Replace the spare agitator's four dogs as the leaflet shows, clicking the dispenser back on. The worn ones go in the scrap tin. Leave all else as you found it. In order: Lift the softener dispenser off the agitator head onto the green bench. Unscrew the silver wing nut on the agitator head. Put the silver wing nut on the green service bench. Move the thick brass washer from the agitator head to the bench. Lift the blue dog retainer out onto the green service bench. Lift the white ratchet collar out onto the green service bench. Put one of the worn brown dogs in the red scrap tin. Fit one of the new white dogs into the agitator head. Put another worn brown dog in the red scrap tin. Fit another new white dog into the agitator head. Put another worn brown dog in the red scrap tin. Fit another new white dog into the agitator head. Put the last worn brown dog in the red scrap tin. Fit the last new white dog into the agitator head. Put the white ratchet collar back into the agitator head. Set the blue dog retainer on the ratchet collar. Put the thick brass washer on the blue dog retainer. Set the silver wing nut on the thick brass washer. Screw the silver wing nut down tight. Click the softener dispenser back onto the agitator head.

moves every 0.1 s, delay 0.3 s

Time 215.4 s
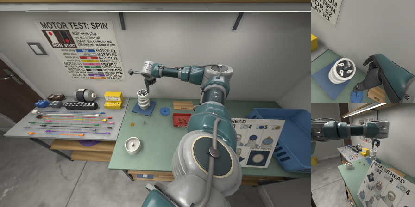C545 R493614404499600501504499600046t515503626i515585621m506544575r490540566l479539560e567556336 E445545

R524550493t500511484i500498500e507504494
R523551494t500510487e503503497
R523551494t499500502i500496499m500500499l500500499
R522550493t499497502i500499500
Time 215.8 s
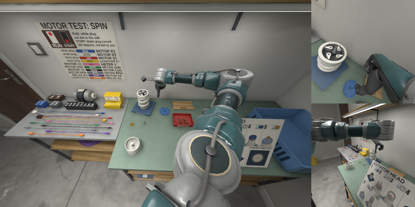C545 R508628401500600500504500600033t516512616i516575608m506544575r490540566l479539560e574557330 E445545

R520549493t501502498
R517546494t501505496i501497499r500500499
R511538496500500499500t500500497i500501500m500500501r500501500
R505528498t500501498
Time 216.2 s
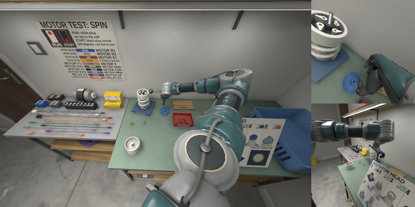C545 R517649398499600500504500600029t515514611i517573607m506544574r490540566l478539559e573557331 E445545

R501514499r500500501
R500504498
R500499498
hold
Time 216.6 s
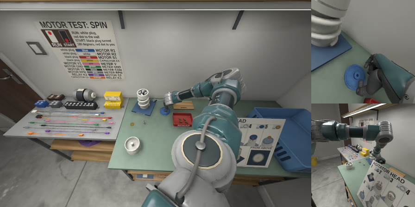C545 R521663397500600500504500600027t516517607i517573607m506544574r490540566l478539559e569558334 E445545

hold
hold
hold
hold
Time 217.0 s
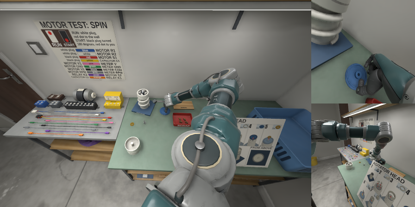C545 R521664397500600500504500600025t516519606i517574608m506544575r490540566l478539559e568559334 E445545

R500504499e493499504
R500510499501499501500
R499513499
R499512499
R500510499
R500509498
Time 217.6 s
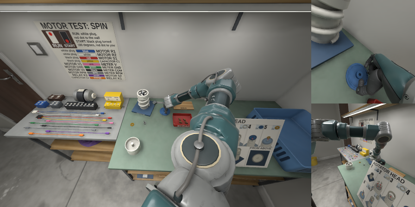C545 R521668397500600500504500600025t516519606i517574608m506544575r490540566l478539559e567560336 E445545

R500505498
hold
R500499499
hold
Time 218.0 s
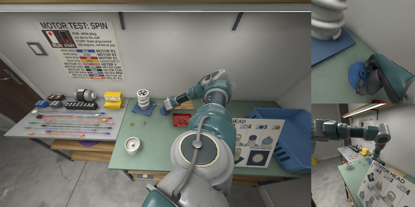C545 R521673397499600500504500600025t516519606i517574608m506544575r490540566l478539559e563562337 E445545

Rt500502500i500497500
Rt501507500i501492500
Rt501511500i501488500
Ri501489500
Rt501507500i501495500
Rt500498500i500499499
Rt500498499i501496498m500500498r500500498l501500499
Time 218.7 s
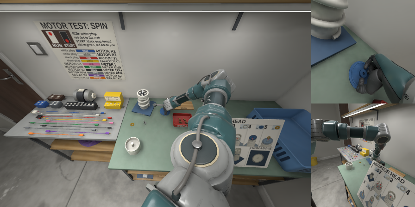C545 R521673397500600500504500600016t517525606i517567608m506544575r490540566l478539559e563562338 E445545

Rt500501498i501493496m500500497r500500497l501500497
Rt500504498m500500497
Rt501507498i501492498m500500497r500500497l501500497
Rt501507497m500500497r500500497l501501497
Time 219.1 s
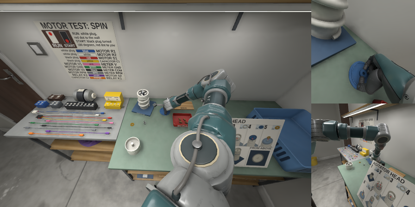C545 R521673397499600500504500600013t517526606i518564608m506544574r490540566l479539559e563562338 E445545

Ri501491497m500500497
Rt500506497i502491496m500500497r500500497l500500498
R501498499m500500497r500500497l500500498
R501490499
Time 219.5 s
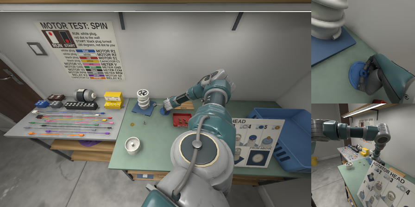C545 R521672397499600500504500600011t518528607i518563608m507544570r491540562l479539555e563562338 E445545

R500480499m500500497r499501498l500501498
R499472498
R497468499
R492463501m500501498r500501499l500501499
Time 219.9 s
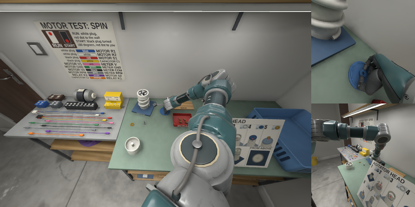C545 R521671397500600500503500600011t518528607i518563609m507544567r491540559l479540553e564561337 E445545

R486458503
R482454504
R480452504r500501499l500501500
R480452504499501500500e502501498
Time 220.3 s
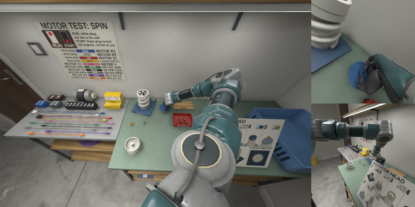C545 R519656398499600501504499600011t518528607i518563609m507544564r490541557l479541551e572557332 E445545

R479452504e499502500
R478453504500500500500r500501499e496501502
R477454504e492499505
R472459505e485500511
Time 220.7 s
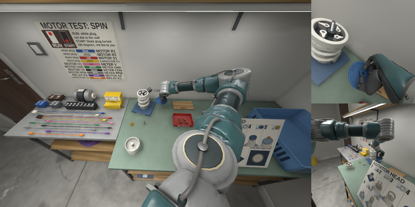C545 R512639400500600500504500600011t518528607i518563609m507545563r490542557l478542551e574556331 E445545

R465465508
R458477510
R453489511
R453500511e458500521
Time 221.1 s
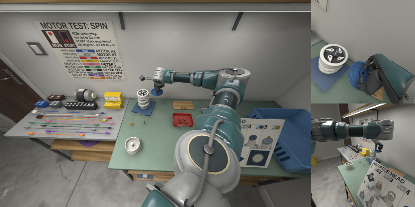C545 R502620403500600500504500600011t518528607i518563609m507545563r490543556l478542551e571556333 E445545

R457506510e460500518
R472512506e472501511
R488516502e486503505
R499511499
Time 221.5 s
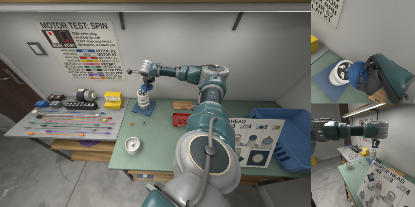C545 R481616408500600500504500600011t518528607i518563609m507545563r490543556l478542551e552557343 E445545

hold
hold
hold
hold
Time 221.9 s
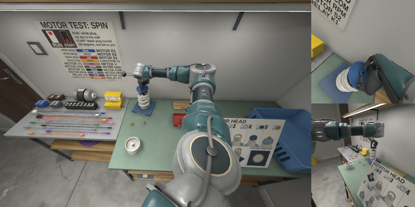C545 R476620410500600500504500600011t518528607i518563609m507545563r490543556l478542551e548557345 E445545

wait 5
R501503498501500502500
R502506497501500503500
R502507497
R501507498
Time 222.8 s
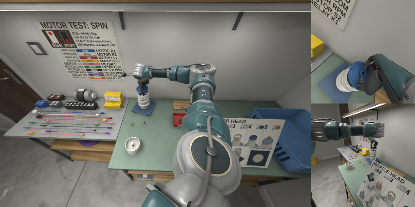C545 R476620410500600500504500600011t518528607i518563609m507545563r490543556l478542551e548557345 E445545

R500509499
R500511499
R500510499
R500508498
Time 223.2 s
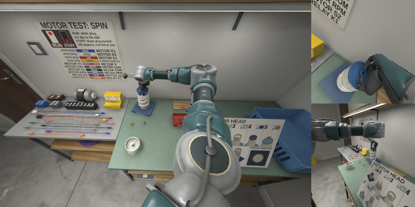C545 R476624410497600501504499600011t518528607i518563609m507545563r490543556l478542551e549558344 E445545

R501506498
R501505498500500501500
hold
hold
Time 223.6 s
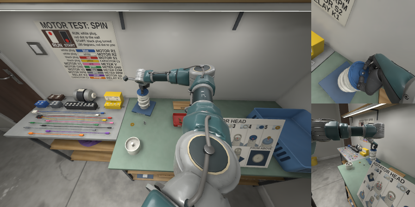C545 R476628410497600501504499600011t518528607i518563609m507545563r490543556l478542551e548559345 E445545

R500501499
hold
hold
R500499498t499504498i501492497
R500498498t499501499i500497499
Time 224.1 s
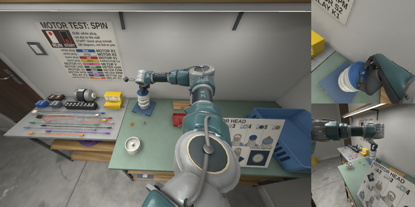C545 R476629410496600501504499600011t518528607i518563609m507545563r490543556l478542551e548559345 E445545

Rt500499500i500501500
Rt500498500
Rt500498500i500502500
Rt500497500i500502500
Rt499495499i499507499m500500502r500499501l500499501
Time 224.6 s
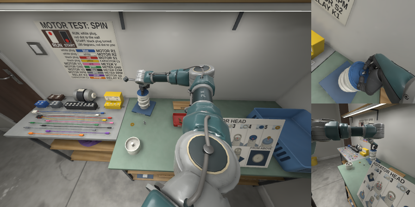C545 R476629410496600501504500600012t518528607i518564609m507545563r490543556l478542551e548559345 E445545

Rt499492500i499510499m500499506r500497503l500500503
Rt499495500i499508499r500498506l500499504
Rm500500506r500499504l501497504
R501497499t499499500i499502500m500500506r500500503l501498505
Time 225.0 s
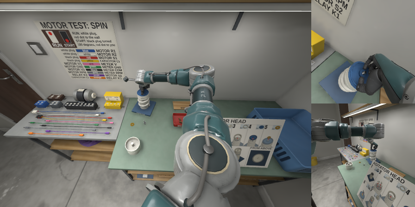C545 R476629410496600501504499600019t517523607i518569608m507545564r490542556l478542551e548559345 E445545

R501489498i499501500r500500502l500500503
R500480498r500500502l500500503
R499473495r500500502
R496471490r500500502
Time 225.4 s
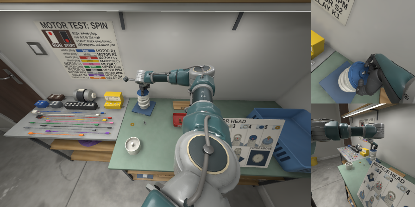C545 R477628410496600501504499600026t516519607i517575608m507544572r490540562l479539557e549559344 E445545

R490473477500500499500r500500502
R485479465r500500502
R482494458500500499500
R481509458e492499504
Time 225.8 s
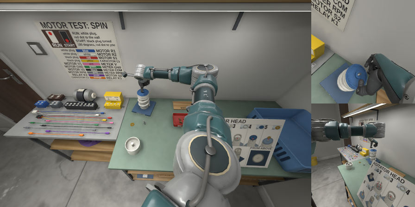C545 R476619408496600501504499600027t516518607i516576608m507544574r490540564l478539559e550557344 E445545

R483526462499500499500
R486537468
R488543471
R488543472500500499500
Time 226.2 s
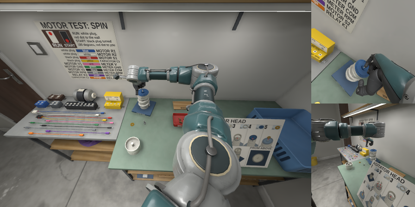C545 R469616393497600501504499600027t516518607i516576608m507544574r490540566l479539559e549557345 E445545

R488543472
R488544472
R488544472e476514503
R489543473
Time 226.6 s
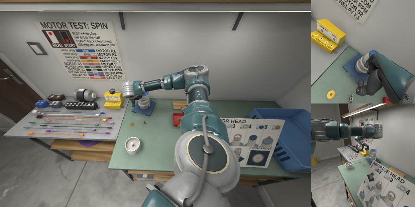C545 R463635380499600500504500600027t516518607i516576608m507544574r490540566l479539559e540562347 E445545

R489541475500500499500
R492540478
R495533486
R498524494
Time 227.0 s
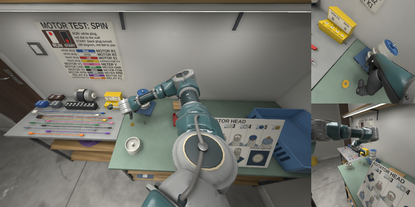C545 R458654369499600500504500600027t516518607i516576608m507544574r490540566l479539559e530569348 E445545

R500512498
hold
hold
R500499499
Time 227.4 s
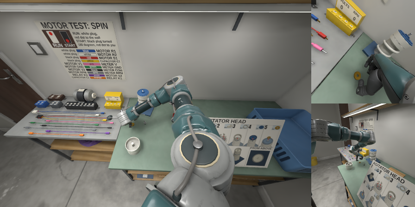C545 R456667364500600500504500600027t516518607i516576608m507544574r490540566l479539559e525575347 E445545

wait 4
R501505499
R501511499500499501500e496502500
R501514499
R500512499
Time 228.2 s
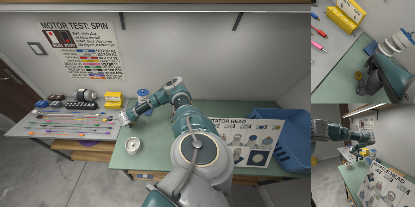C545 R456667364500600500504500600027t516518607i516576608m507544574r490540566l479539559e525575347 E445545

R501511498
R500510499
R500506499
hold
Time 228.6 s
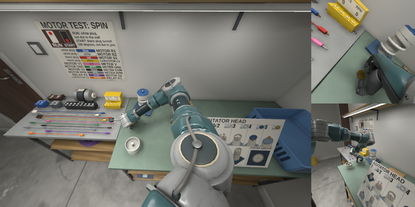C545 R456672364499600500504500600027t516518607i516576608m507544574r490540566l479539559e523577347 E445545

Rt501500500
hold
Rt501503500i500497500
Rt501505500i501495500
hold
Ri501495500
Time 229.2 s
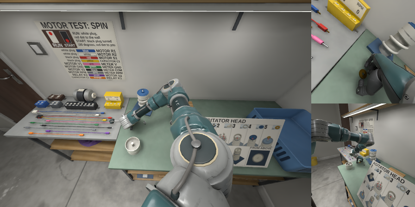C545 R456674365499600500504500600026t516519606i516575607m507544574r490540566l479539559e523578347 E445545

Ri500496500
Ri500496501
R501501499t500496501i500496501
Ri501496501
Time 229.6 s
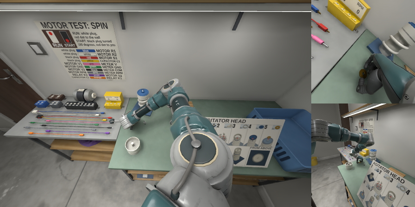C545 R456674365499600500504500600019t517523606i517569607m507544574r490540566l479539559e523578347 E445545

Ri501495500
Rt500498500i501495500
Ri500495500
Ri500496500
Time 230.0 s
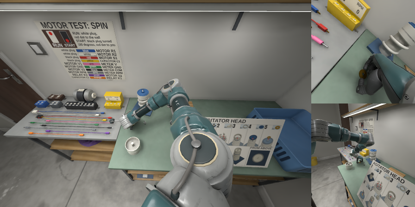C545 R456674365499600500504500600019t516520606i518564607m507544574r490540566l479539559e523578347 E445545

Ri500498501
Rt500502500i500499500
Rt500504500i500498499m500500498r500500498l500500498
Rm500500497r500500497
Rt500504499i501496498m500500497l501500497
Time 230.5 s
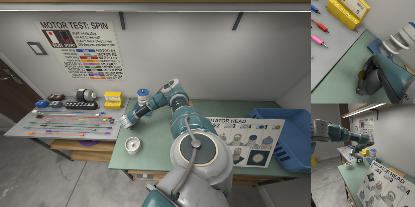C545 R456674365499600500504500600018t516519606i518560608m507544574r490540566l479539559e523578347 E445545

Rt500504499i501494498m500500497r500500497
Rm500500497r500500497l501501498
R501501499m500500497l500501498
R501500499t500504498i501493497m500500497r500500497l500500498
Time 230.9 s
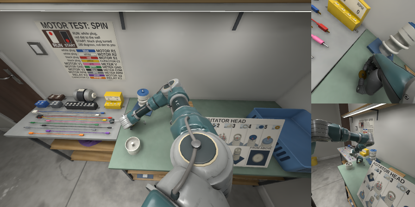C545 R456674365499600500504500600016t517522607i518561608m507544571r490540563l479539557e523578347 E445545

R501498499m500500497l500500498
R501492499m500500497r500501497l500501498
R501485499
R501476500m500501498l500501498
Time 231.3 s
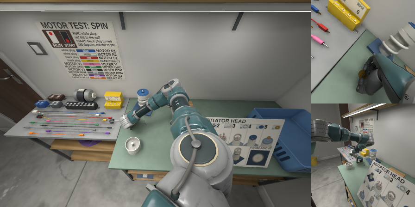C545 R456674365499600500504500600015t517523607i518562609m507544566r491540559l479540554e523577347 E445545

R502470502m500501498r499501499
R503462508
R507457514e520479502
R509453520r500501499l500501499e522477501
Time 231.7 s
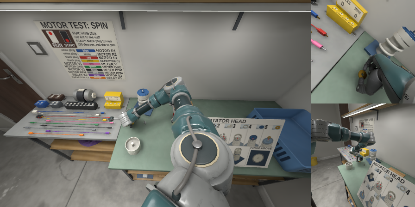C545 R456665365499600500504500600015t517523607i518562609m507545564r490541557l478541552e527574347 E445545

R511453522e523477500
R511452523
R511452523
R510451523500501500500
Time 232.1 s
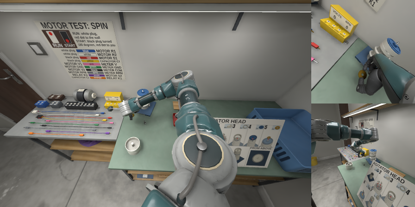C545 R459650372499600500503500600016t517523607i518562609m507545563r490542556l478542551e533567348 E445545

R510452524
R512454526
R514459529
R517471537
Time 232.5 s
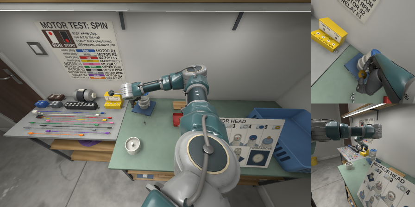C545 R464627383499600500504500600016t517523607i518562609m507545563r490542556l478542551e544559346 E445545

R519485543
R520499545
R518510541e498499502
R512517527
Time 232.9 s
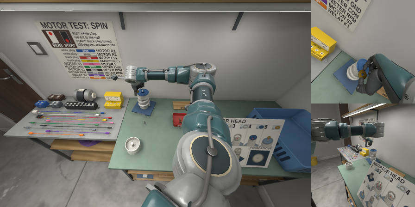C545 R469615396499600500504500600016t517523607i518562609m507545563r490542556l478542551e548557345 E445545

R506518512t498503498r500501500
R502513501
hold
hold
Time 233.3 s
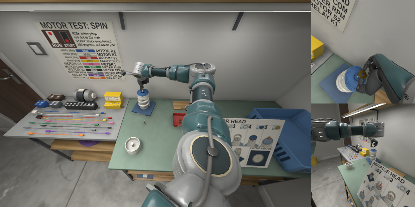C545 R476621411499600500504501600016t517523607i518562609m507545563r490542556l478542551e547557345 E445545

hold
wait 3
R500502497
R499505496
R500507497
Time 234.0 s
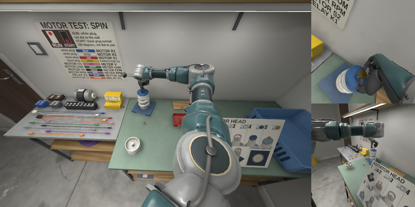C545 R476622411499600500504500600015t516523607i518562609m507545563r490543556l478542550e547557345 E445545

R500506498
R501506498
R500505498
R500505498
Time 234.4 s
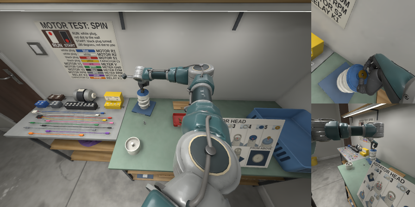C545 R476625411499600500504500600015t516523607i518562609m507545563r490543556l478542550e547558345 E445545

R500504498
hold
R501501499
hold
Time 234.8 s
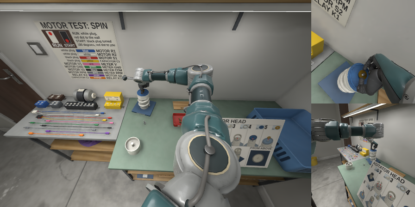C545 R476627410499600500504500600015t516523607i518562609m507545563r490543556l478542550e547558345 E445545

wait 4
R500499498t500501499i501496498
R500498498t500501500i500499500
Rt500499500i500501500
Rt500498500i500502500
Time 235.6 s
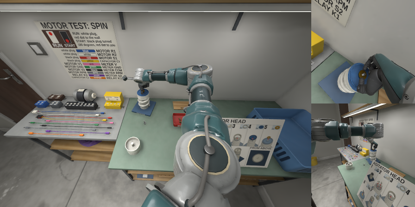C545 R476627411499600500504500600016t516523607i518562609m507545563r490543556l478542550e546559346 E445545

Rt500497500i500503500
Rt500495500i499509500m500499503r500499502l500498502
Rt499493501i498512499m500499506r500497504l500499503
Rt500496500r500498506l501498506
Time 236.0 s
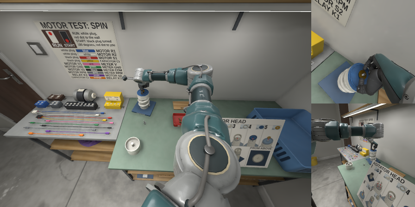C545 R476627410499600500504500600017t516522607i518563609m507545563r490543556l478542550e547559345 E445545

Rt500499499m500500506r500499504l501499503
Rt501503499m500500506l501498503
R501497499t500501499i500497500r500500505l500499504
R501488499t501506500i501495500
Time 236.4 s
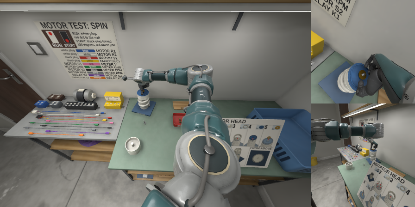C545 R476627410499600500504500600029t516516608i516575608m507544568r490540561l478540555e547559345 E445545

R501478497i501495500r500500503
R501471489500502500500i501495500
R502470480500504500500i500497500
R503475465500507500500
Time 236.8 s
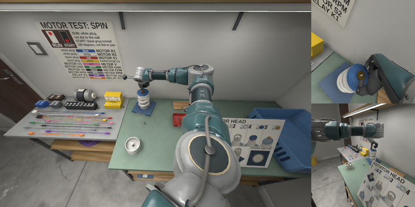C545 R476623410499600500504500600022t516521607i517572608m507544574r490540566l478539559e548558345 E445545

R505486454500509500500t500501500
R505508453500509500500t500500499i500498499
R504529459499508499500t500503499i501496499m500500498r500500498l501500499
R503544466499507499500t500500499i500499500m499500500r499500500l501500500
